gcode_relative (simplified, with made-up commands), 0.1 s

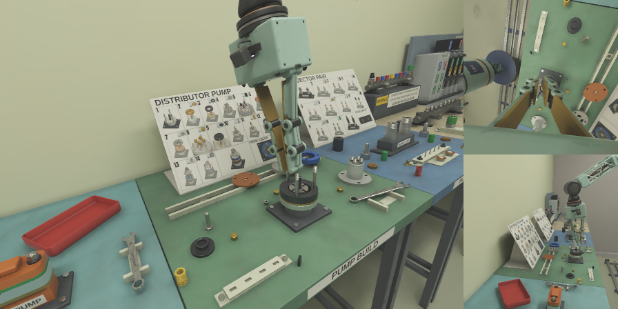R 658 -368 158, -17 11 -98, 69 -69 -20, 12. Base. Camera 695 54 344, 17 -91 -37, -99 -15 -9

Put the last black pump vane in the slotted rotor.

G91 G1 X-0.3 Y19.9 Z-3.6 A-2.6 B-0.5 C4.4 S12.0
